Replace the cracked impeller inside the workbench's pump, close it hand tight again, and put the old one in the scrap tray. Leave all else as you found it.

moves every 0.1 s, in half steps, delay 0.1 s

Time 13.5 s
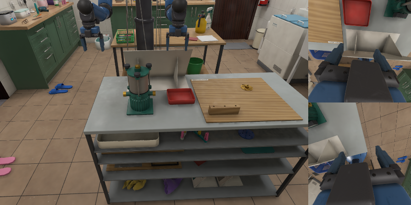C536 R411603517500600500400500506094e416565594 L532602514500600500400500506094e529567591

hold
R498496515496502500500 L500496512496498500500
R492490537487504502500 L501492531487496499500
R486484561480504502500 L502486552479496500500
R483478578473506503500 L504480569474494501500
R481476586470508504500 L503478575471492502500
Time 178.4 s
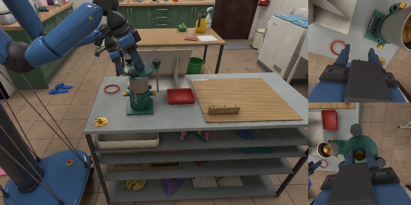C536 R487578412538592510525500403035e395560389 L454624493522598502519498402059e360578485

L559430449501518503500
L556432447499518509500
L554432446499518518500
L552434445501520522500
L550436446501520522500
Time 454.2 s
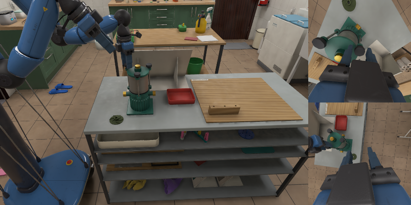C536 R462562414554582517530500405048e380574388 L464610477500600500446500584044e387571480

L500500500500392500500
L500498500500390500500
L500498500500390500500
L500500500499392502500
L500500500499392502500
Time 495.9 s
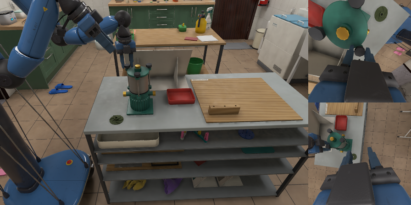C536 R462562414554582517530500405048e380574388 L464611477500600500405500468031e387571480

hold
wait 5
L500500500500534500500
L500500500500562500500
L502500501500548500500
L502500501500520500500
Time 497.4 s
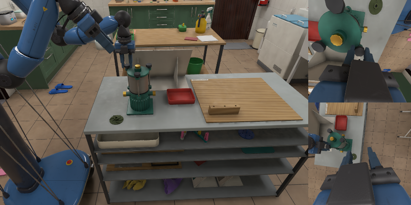C536 R462562414554582517530500405048e380574388 L464611477500600500400499508031e387571480

hold
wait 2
L501500498500506500514
L501500498500506500513
hold
L501500498500504500500
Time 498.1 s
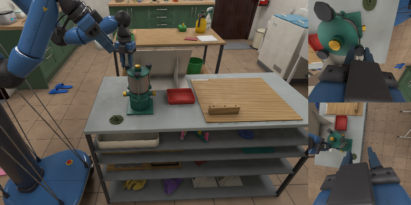C536 R462562414554582517530500405048e380574388 L464611477500600500403500526030e386571480

hold
hold
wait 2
L500500500
hold
L499498502
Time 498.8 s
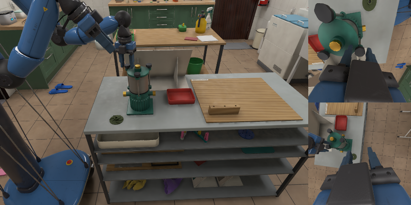C536 R462562414554582517530500405048e380574388 L464611477500600500404500527043e387571480

hold
hold
hold
L501482498500500493500
L503464499499500486500
L504464498501500487500
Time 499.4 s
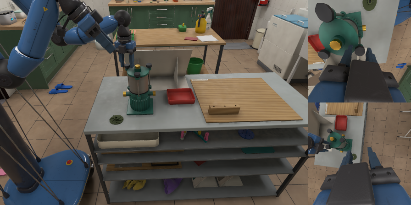C536 R462562414554582517530500405048e380574388 L464609477502600500404502528043e386571480

L503474495501500491500
L506482490500496496500
L512486484500490500500
L519486472498482503500
L527484458499478506500
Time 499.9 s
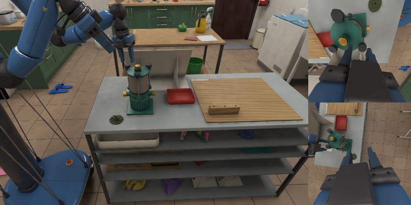C536 R462562414554582517530500405048e380574388 L466602475509600500403509524043e386571479

L534488445499474506500
L536496438499470506500
L535506439499468506500
L531512446499470506500
L524512458500476504500
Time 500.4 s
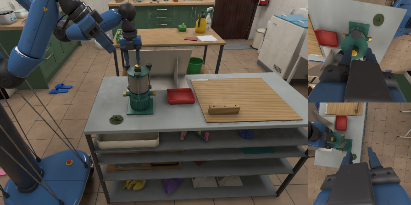C536 R462562414554582517530500405048e380574388 L475601460503600501400503498043e397562472

L518510469498482503500
L509506484
L503500495500498500500
hold
hold
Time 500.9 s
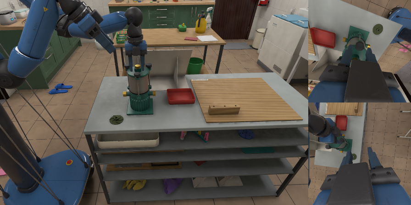C536 R462562414554582517530500405048e380574388 L479603453500600500401500484043e402557469

hold
L500518500
L498536499
L497536501
L500526500498500499500
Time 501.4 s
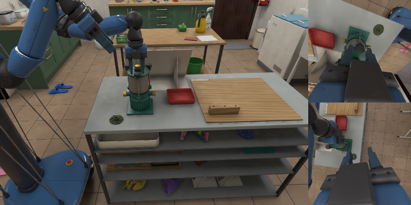C536 R462562414554582517530500405048e380574388 L479608453500600500401500484043e402557469

L500514500
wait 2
L498500499500500500460
L500500500500500500460
L500498500500500500460
hold
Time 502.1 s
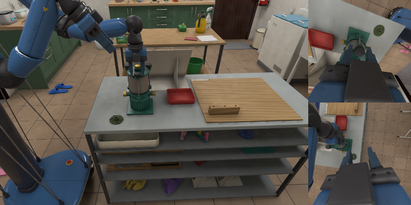C536 R462562414554582517530500405048e380574388 L479611453500600500401500484043e401558469

hold
L500500500500500500469
hold
hold
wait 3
L500500500500534500500
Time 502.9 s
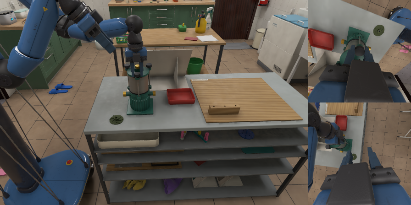C536 R462562414554582517530500405048e380574388 L479611453500600500401500484030e401558469

L500500500500560500500
L500500500500548500500
hold
hold
hold
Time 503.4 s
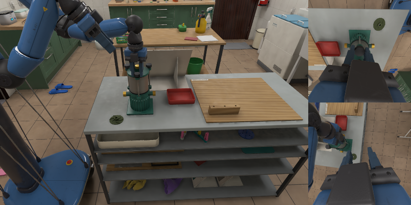C536 R462562414554582517530500405048e380574388 L479611453500600500401500513031e401558469

L500500500500502500514
L500500500500502500513
hold
hold
hold
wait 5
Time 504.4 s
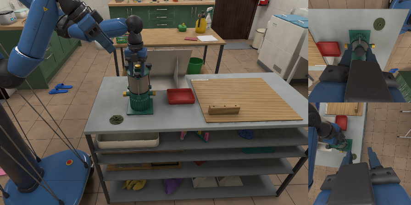C536 R462562414554582517530500405048e380574388 L479611453500600500401500514044e401558469

L500478500
L500458500500500500492
L495458497499498497500
L487468495499494497500
L477472492498486496500
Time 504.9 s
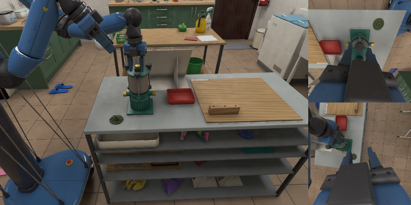C536 R462562414554582517530500405048e380574388 L479603452501600499401501513044e401558469

L469470489496478495500
L458468485495474493500
L453466482494470490500
L451474481494466490500
L454486480493466492500
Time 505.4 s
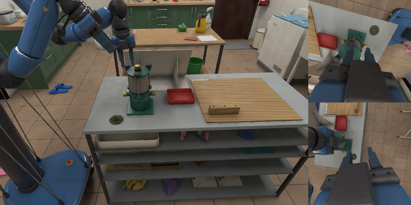C536 R462562414554582517530500405048e380574388 L468595448509599496401509489036e392565469

L459508483495466493500
L466528487496466495500
L471544490497466501500
L474554492499466506500
L479562493499466506500
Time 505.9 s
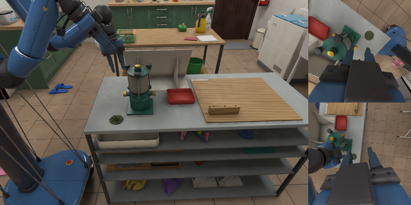C536 R462562414554582517530500405048e380574388 L458601444515599497411512457036e380573469

L482570495499466506500
L482580495498468508500
L484586496499468506500
L484592496499468506500
L485594494499466506500
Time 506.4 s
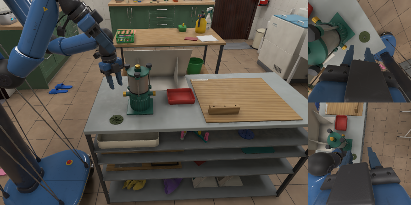C536 R462562414554582517530500405048e380574388 L454623443509600499429506430036e374576470

L485594494499466506500
L484594496499466506500
L484592496499466506500
L485586494499468506500
L489566496500476504500
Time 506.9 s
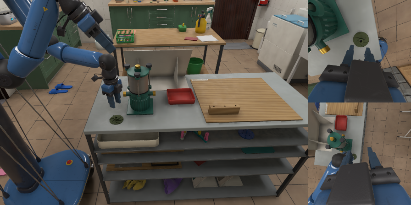C536 R462562414554582517530500405048e380574388 L449649441502600500455501411036e374576469

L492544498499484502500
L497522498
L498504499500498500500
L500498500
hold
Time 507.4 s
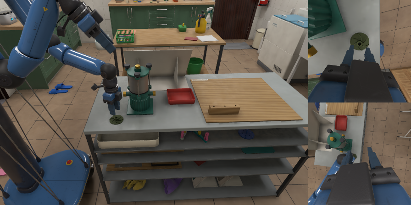C536 R462562414554582517530500405048e380574388 L448658441500600500464500407036e377575468

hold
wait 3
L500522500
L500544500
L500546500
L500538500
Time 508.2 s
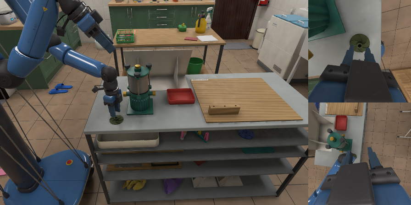C536 R462562414554582517530500405048e380574388 L448663441500600500464500407036e379573467

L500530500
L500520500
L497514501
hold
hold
